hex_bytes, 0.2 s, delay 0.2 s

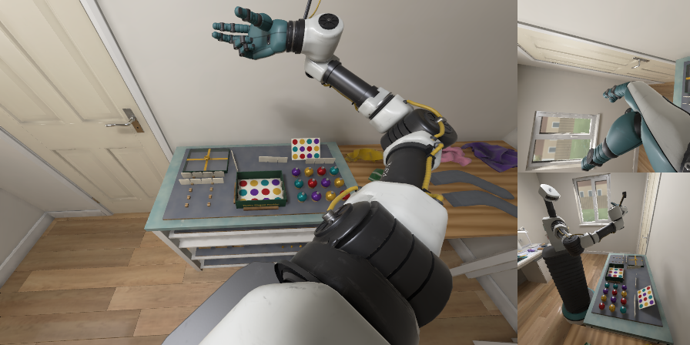R -68 76 500, -83 -28 -48, -55 37 75, 96, tips 15 -12 123, 23 106 124, 6 106 125, -10 40 66, -22 39 59. Base. Head -42 49. Camera 717, 0 75 66, 100 0 0

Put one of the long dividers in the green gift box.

7D698C69D89DAA398F000800800800800800800800800800800800800800800800800800800800800
